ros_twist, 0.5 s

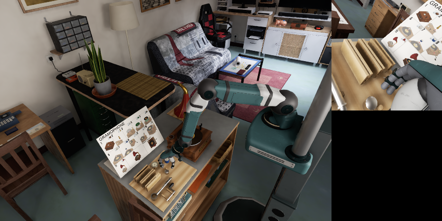R 528 304 70, -7 10 -99, 93 37 -3, 45, tips 15 17 124, 24 77 125, 7 77 125. Base. Camera -7 891 1107, 52 -60 -60, -79 -61 -7

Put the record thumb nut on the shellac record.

twist: {linear: {x: 0.005, y: 0.015, z: -0.020}, angular: {x: -0.06, y: -0.06, z: 0.15}}
gripper: {position: 0.046}
thumb: {thumb_x: 0.000, thumb_y: 0.000, thumb_z: 0.000}
index: {index_x: 0.000, index_y: 0.000, index_z: 0.000}
middle: {middle_x: 0.000, middle_y: 0.000, middle_z: 0.000}
cmd_vel: {linear: {x: 0.000, y: 0.000}, angular: {z: 0.000}}
